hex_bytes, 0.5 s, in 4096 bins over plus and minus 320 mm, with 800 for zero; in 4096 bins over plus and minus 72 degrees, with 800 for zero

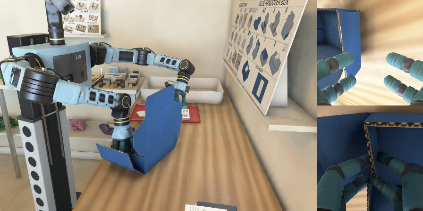R -127 543 877, 8 98 -18, 51 11 85, 0, tips 18 1 126, 19 16 132, -19 5 128, -19 -8 129. L 77 459 1203, -31 82 -49, 41 58 71, 38, tips 19 27 112, 19 -27 111, -19 -27 112, -19 27 112. Base. Camera 592, 0 35 94, 100 -1 0

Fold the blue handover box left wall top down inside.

7FF7FE801800800800FFF8008008008008008008008008008008008007FC7DD9E28B2808806A84800800800800800800800800800800800800800800800
